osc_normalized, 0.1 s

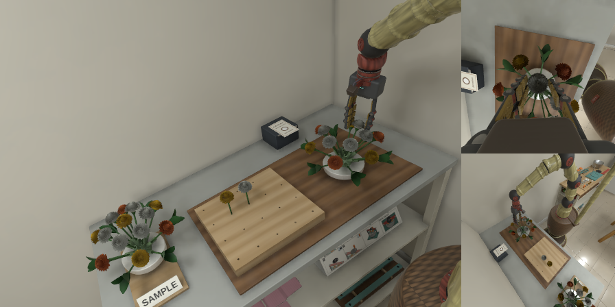R 593 -37 176, 9 6 -99, -86 -50 -11, 48. Base. Camera -161 455 761, 81 -5 -59, -21 -96 -20

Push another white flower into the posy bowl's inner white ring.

[0.000, 0.000, 0.000, 0.000, 0.000, 0.000, 0.15, 0.000, 0.000, 0.000]
